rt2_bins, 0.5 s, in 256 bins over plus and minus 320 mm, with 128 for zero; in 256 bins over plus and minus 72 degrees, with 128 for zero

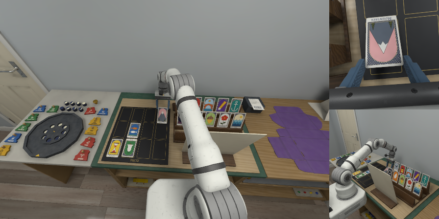R 679 162 76, -35 3 -94, 7 100 0, 70. Base. Head 0 48. Camera 3 150 803, 67 0 -74, 0 -100 0

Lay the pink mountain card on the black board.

0 133 128 114 128 128 128 96 128 128 128 128 128
